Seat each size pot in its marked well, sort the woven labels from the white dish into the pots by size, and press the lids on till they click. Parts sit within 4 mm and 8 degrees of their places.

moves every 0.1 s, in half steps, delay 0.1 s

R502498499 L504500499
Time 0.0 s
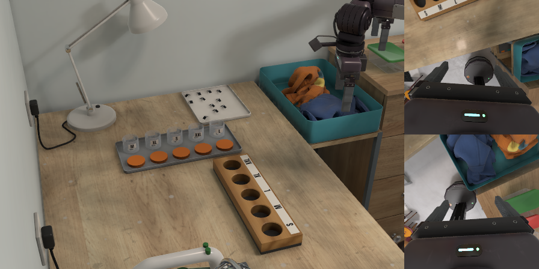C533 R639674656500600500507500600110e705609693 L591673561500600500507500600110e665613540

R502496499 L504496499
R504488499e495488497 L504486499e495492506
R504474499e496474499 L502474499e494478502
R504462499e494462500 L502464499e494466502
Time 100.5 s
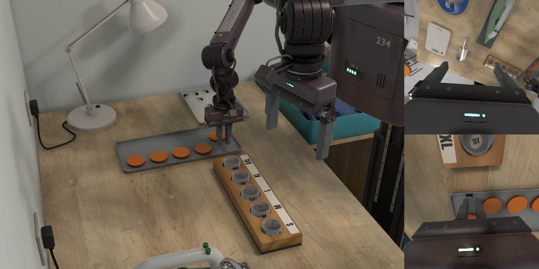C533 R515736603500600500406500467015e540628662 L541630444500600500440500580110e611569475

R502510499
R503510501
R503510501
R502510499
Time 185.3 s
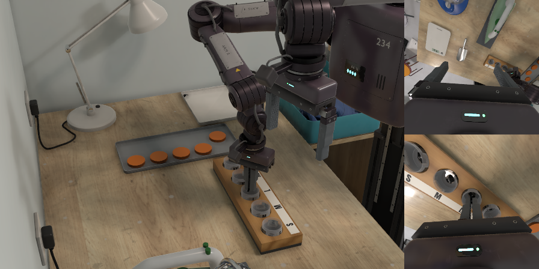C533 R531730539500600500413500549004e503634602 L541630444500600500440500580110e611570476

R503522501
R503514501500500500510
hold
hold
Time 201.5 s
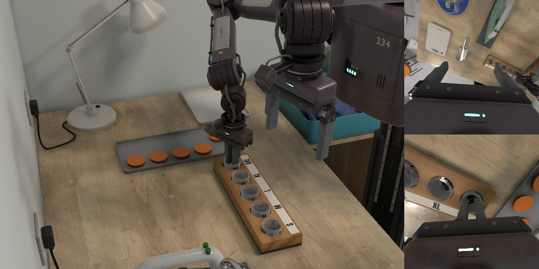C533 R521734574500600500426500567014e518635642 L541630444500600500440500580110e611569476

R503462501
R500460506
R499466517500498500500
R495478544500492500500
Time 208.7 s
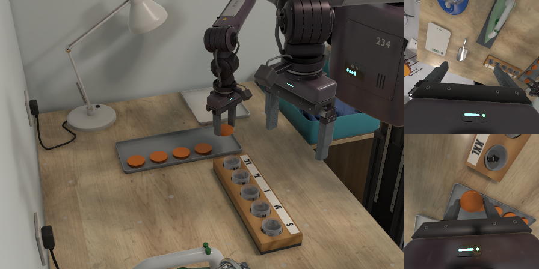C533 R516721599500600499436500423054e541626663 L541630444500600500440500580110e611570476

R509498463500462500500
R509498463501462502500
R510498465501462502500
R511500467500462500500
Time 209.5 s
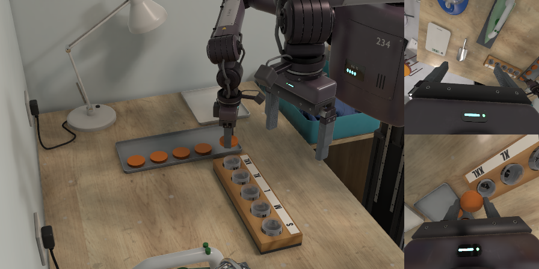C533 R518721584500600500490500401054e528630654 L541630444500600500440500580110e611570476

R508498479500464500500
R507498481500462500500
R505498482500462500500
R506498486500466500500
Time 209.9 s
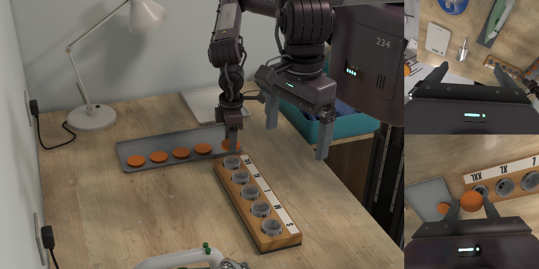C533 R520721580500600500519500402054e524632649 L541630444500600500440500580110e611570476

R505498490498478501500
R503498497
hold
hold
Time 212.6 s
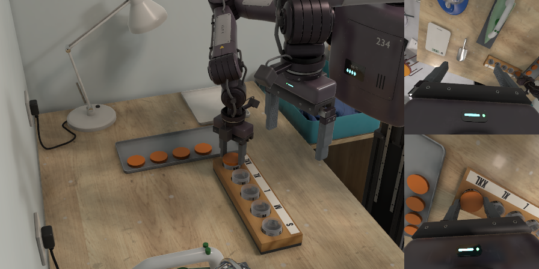C533 R521730574500600500576500436054e518636643 L541630444500600500440500580110e611569476

hold
hold
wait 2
R503506501
R503514501
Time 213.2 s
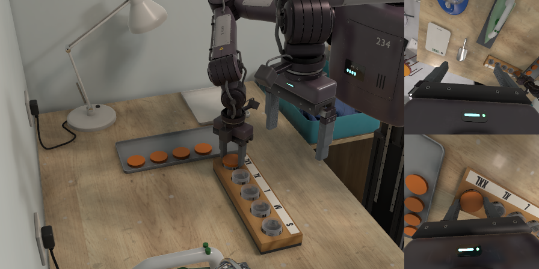C533 R521731574500600500577500436054e518636643 L541630444500600500440500580110e611569476

R503522501
R503526501
R503526501
hold
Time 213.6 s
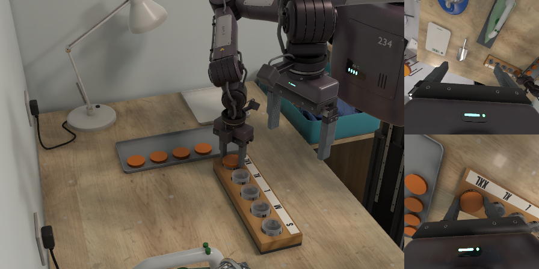C533 R521732574499600500577501436055e518636642 L542630444499600500440500580110e611569476

R503524501
hold
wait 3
R503512501
R503502503499500498511
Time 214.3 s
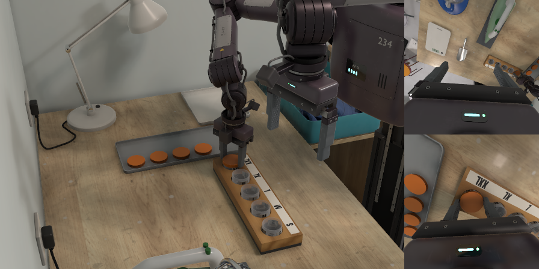C533 R520732574499600500577501436054e518636642 L542630444500600500440500580110e610570476

R503500503
hold
hold
hold
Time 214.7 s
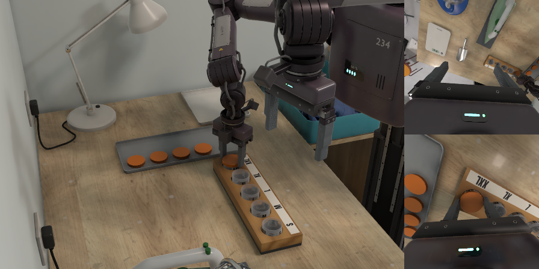C533 R520732574500600500577500436054e519636643 L541630444500600500440500580110e611570476

hold
R501496497
R501482497
R501468502
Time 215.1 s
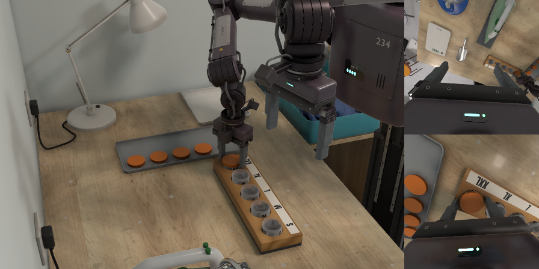C533 R520731574500600500577500436065e519636643 L541630444500600500440500580110e611569476

R493468519
R478476536500498500503
R462488560500496500500
R449496579500492500500
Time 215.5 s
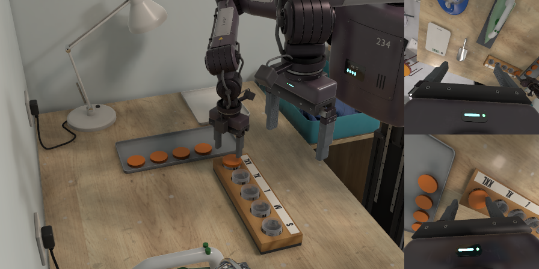C533 R517726580500600500577500437065e522633648 L541630444500600500440500580110e611569476

R444500587500488500500
R444502587501484502500
R449510579501482502500
R458522566500482500500
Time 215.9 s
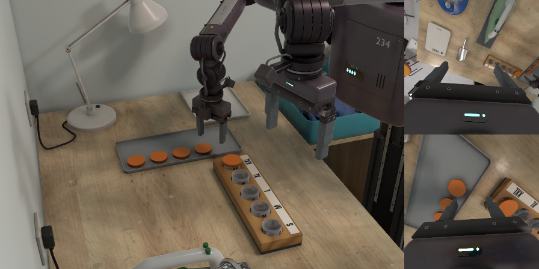C533 R504726598500600500583500444068e534628658 L541630444500600500440500580110e611569476

R473538542500486500500
R489546518501490502500
R499538504503494501500
R502522499
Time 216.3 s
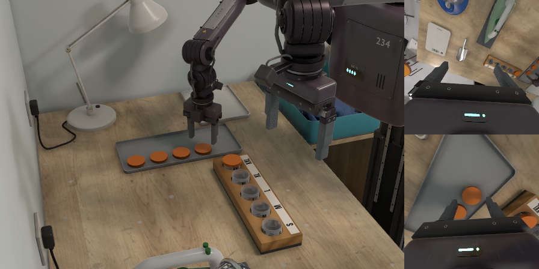C533 R499735606500600500588500453068e535627660 L541630444500600500440500580110e611570476

R504508499
hold
hold
R502498499
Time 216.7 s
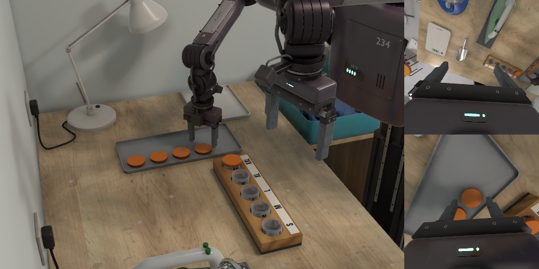C533 R499737606500600501588500453068e534628659 L541630444500600500440500580110e611570476

hold
hold
R502514499
R502528499
R504526499
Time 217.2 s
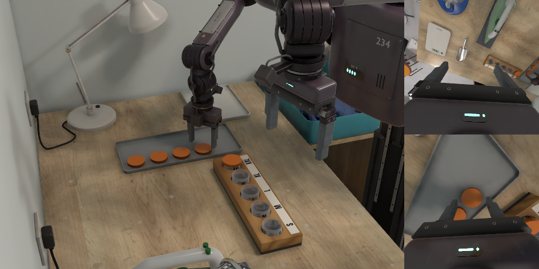C533 R499738606500600500588500453068e533628658 L541630444500600500440500580110e611570476

R501516497498500501500
R503508501
hold
hold
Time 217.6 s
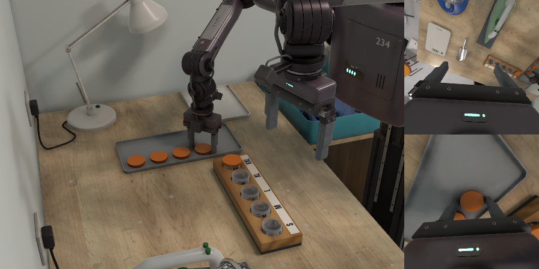C533 R499743606500600500588500453068e532630657 L541630444500600500440500580110e611570476

R504498499500500500478
hold
R502498499
hold
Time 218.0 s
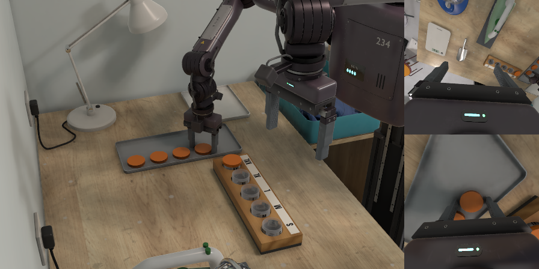C533 R499743606500600500588500453067e532630657 L541630444500600500440500580110e611570476

hold
hold
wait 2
R502476499
R502452499
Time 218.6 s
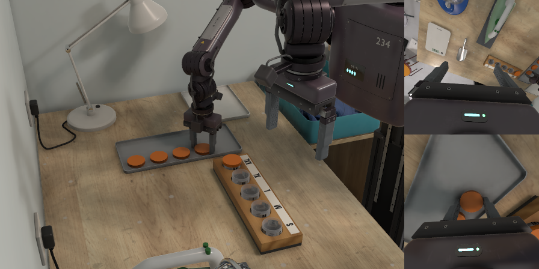C533 R499742606500600500588500453055e532630657 L541630444500600500440500580110e611570476

R504432499
R508426491e517494514
R523440466e498504501
R536462436
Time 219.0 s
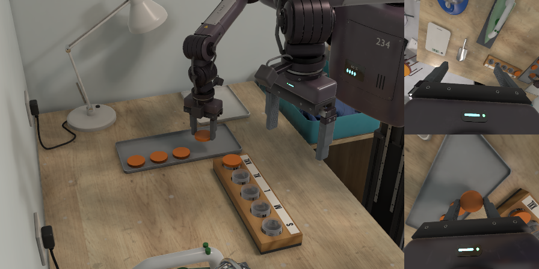C533 R500728605500600500588500453055e537627660 L541630444500600500440500580110e611570476

R546482414500498500500
R554494405500496500500
R557498402500496500500e432524438
R557500402500494500500e430522426
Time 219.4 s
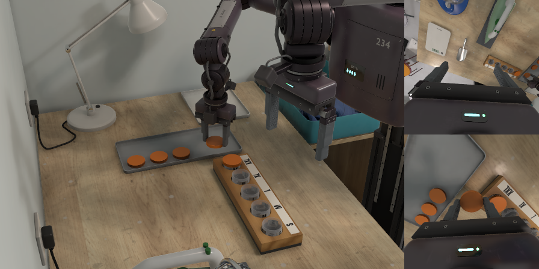C533 R510725586500600500589500455055e529630655 L541630444500600500440500580110e611570476

R557498400500494500500
R558500404500494500500
R549500415e446516408
R540504433500498500500e456496420
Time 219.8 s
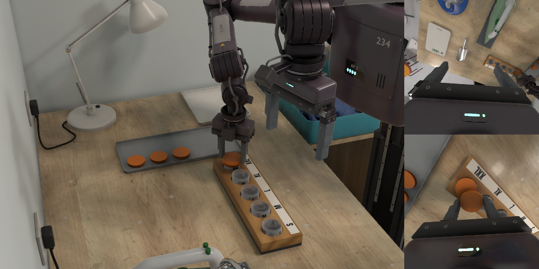C533 R522725565500600500591500459055e514636637 L541630444500600500440500580110e611569475

R527506458e472490444
R514508479e485494467
R506506494
hold
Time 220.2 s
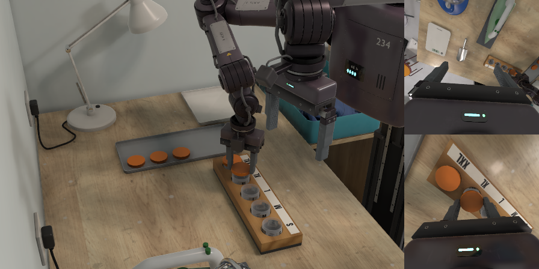C533 R526727556500600500591500459055e508635624 L541630444500600500440500580110e611569476

hold
hold
hold
hold
R502510499
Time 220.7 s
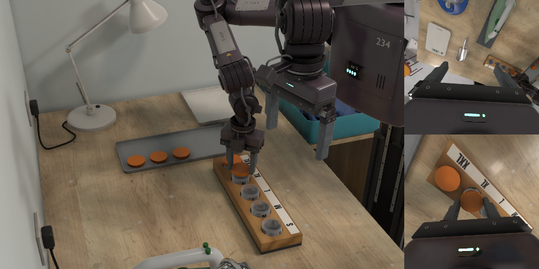C533 R526727557500600500591500459055e508635623 L541630444500600500440500580110e611570476

R502520499
R503520501
R503514501
R502506499
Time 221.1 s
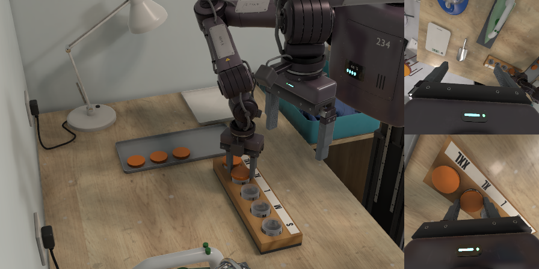C533 R526731557500600500591500459055e508636623 L541630444500600500440500580110e611570476

hold
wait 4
R503506501
R503514501
R503522501
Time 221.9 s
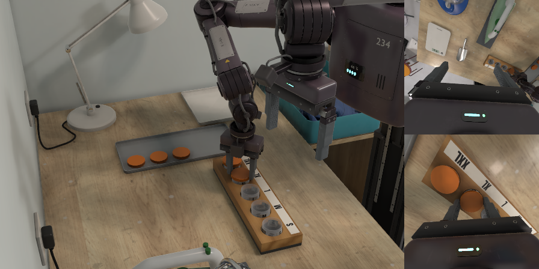C533 R526731556500600500591500459055e508637623 L541630444500600500440500580110e611569476

R503528501
hold
hold
hold
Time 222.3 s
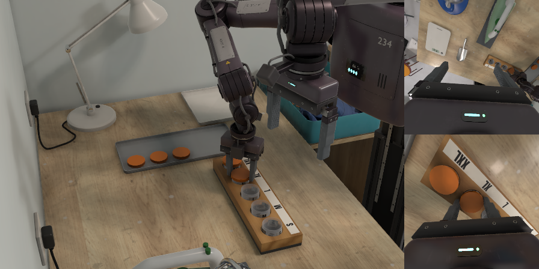C533 R526733556499600500591501459055e508638622 L542630444500600500440500580110e611570476

hold
hold
hold
R503516503499500498500
